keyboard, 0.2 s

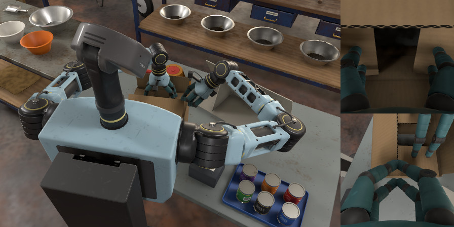R 59 817 835, -61 78 10, 17 0 99, 0, tips 20 -3 129, 19 4 131, -19 4 131, -19 -5 131. L -55 869 918, 0 100 0, -98 0 18, 112, tips 19 66 131, 19 -66 131, -19 -66 131, -19 66 131. Base. Camera 1839, -1 73 68, 100 1 0

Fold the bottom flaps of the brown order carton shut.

R> d2 f16 w9 thumb 0 -8 6 index 0 11 11 middle 0 11 11 ring 0 -10 10 L> index 0 0 1
